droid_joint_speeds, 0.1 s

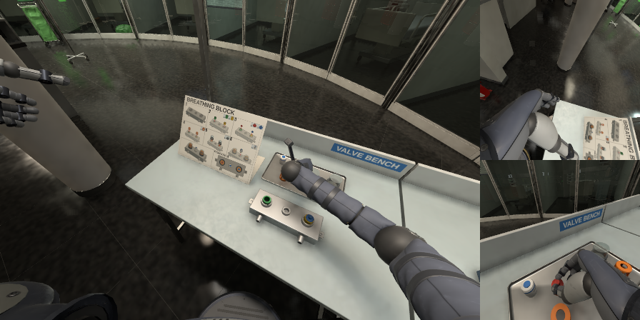R joints 45 22 -63 79 -3 -79 138, 680 -170 68, 60 21 -77, 33 -94 0, 1, tips 15 34 125, 16 58 126, 7 43 68, -10 41 61, -21 39 55. L joints 36 112 4 128 95 -92 149, 394 410 508, 71 -27 -65, 6 -90 43, 96, tips 15 12 123, 21 -106 124, 4 -106 125, -13 -107 122, -28 -104 102. Torso joints 769. Base. Camera 130 10 661, 68 8 -73, 12 -99 0

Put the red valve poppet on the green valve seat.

[-0.15, 0.41, -0.03, 0.87, 0.15, 0.09, -0.35, 1.00, 0.000, 0.000, 0.000, 0.000, 0.000, 0.000, 0.000, 0.000, 0.000, 0.000, 0.000, 0.000, 0.000, 0.000, 0.000, -0.01, 0.00, 0.00, -0.01, 0.00, 0.01, 0.00, 0.00, 0.000, 0.000, 0.000, 0.000, 0.000, 0.000, 0.000, 0.000, 0.000, 0.000, 0.000, 0.000, 0.000, 0.000, 0.000, 0.000, 0.000, 0.000, 0.00]
